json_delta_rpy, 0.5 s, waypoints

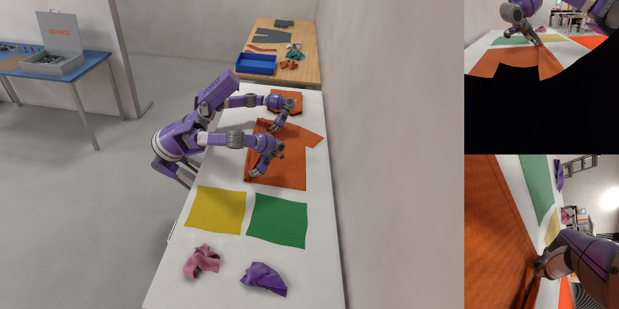R 477 -256 829, -65 0 -76, 0 -100 0, 0, tips 15 41 125, 22 53 126, 2 49 125, -12 47 122. L 545 212 836, -53 0 -85, -7 100 4, 0, tips 15 -36 125, 21 -50 126, 4 -51 125, -12 -47 122. Base. Camera 551 -1380 1956, -13 74 -66, 98 19 2

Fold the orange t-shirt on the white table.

{"right": {"position": {"x": 26.2, "y": -1.8, "z": -0.1}, "rotation": {"roll": 0.2, "pitch": -2.2, "yaw": 0.0}, "thumb": {"thumb_x": 4.4, "thumb_y": 39.3, "thumb_z": -21.4}, "index": {"index_x": -4.2, "index_y": -25.6, "index_z": -12.7}, "middle": {"middle_x": 2.9, "middle_y": -9.5, "middle_z": -5.9}, "ring": {"ring_x": 0.0, "ring_y": 0.9, "ring_z": 0.0}}, "left": {"position": {"x": 26.5, "y": 0.5, "z": 2.0}, "rotation": {"roll": -0.9, "pitch": -3.3, "yaw": -1.7}, "thumb": {"thumb_x": 5.0, "thumb_y": -38.8, "thumb_z": -19.9}, "index": {"index_x": -2.6, "index_y": 22.7, "index_z": -10.9}, "middle": {"middle_x": 0.7, "middle_y": 10.3, "middle_z": -5.6}, "ring": {"ring_x": 0.0, "ring_y": -0.2, "ring_z": -0.1}}, "base": {"forward": 0.2, "left": 0.1, "turn_left": 0.0}}
